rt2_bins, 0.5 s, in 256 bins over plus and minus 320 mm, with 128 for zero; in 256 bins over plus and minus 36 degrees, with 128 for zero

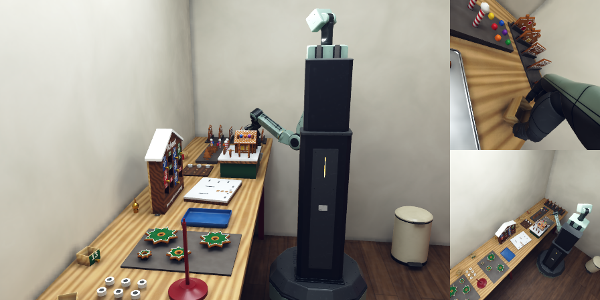R 465 401 902, 15 -30 -94, 87 49 -1, 34, tips 20 21 149, 20 92 150, 8 54 76, -13 52 68. Base. Camera -2170 210 1611, 95 15 -28, 15 -99 -2

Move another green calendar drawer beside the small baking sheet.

0 128 128 123 128 128 128 214 128 128 128 128 128 128 128 128 128 128 128 128 128 128 128
